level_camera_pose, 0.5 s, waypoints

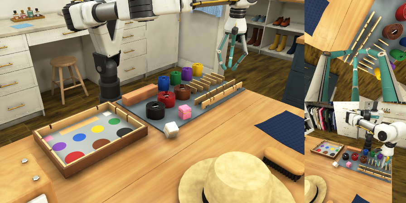R 320 401 997, 0 100 0, -67 0 74, 23, tips 0 -18 200, 16 9 200, -16 9 200. Base. Camera 543, 0 49 87, 100 1 0
R580600499500600500433500574023t500500500i500500500m500500500 B500500500

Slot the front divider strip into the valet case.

R580619499500600500433500574023
